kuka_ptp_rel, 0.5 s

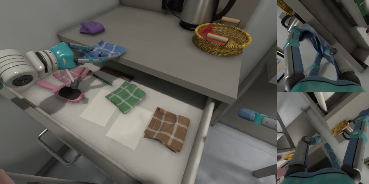R joints 40 44 -83 142 -11 -93 85, 345 -130 238, 77 18 -61, 59 15 79, 16, tips 0 -15 123, 96 0 109, 0 15 123, -96 0 108. L joints -23 32 -5 108 -2 -6 31, 406 406 156, 96 -7 -27, -27 2 -96, 0, tips 0 4 124, 75 0 122, 0 -8 128, -76 0 122. Torso joints 452. Base. Head 31 49. Camera 143 41 412, 56 34 -75, 52 -85 0

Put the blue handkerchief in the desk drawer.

R: GRIP(16.4)
L: PTP_REL {A1 -4.07, A2 14.27, A3 -3.74, A4 6.19, A5 5.84, A6 0.47, A7 3.18}
L: GRIP(0.3)
